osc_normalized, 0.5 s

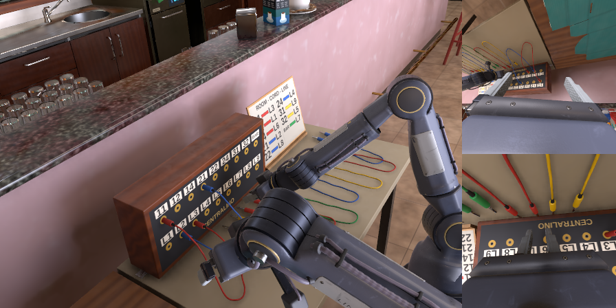R 585 -107 74, 77 -1 -64, 1 100 0, 26. L 312 331 326, 53 -28 -80, 47 88 0, 110. Base. Camera 3 719 832, 53 -68 -51, -81 -57 -8

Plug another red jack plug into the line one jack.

[0.022, -0.023, -0.131, 0.000, 0.000, 0.000, 0.52, 0.002, -0.001, 0.000, 0.000, 0.000, 0.000, -1.00, 0.000, 0.000, 0.000]
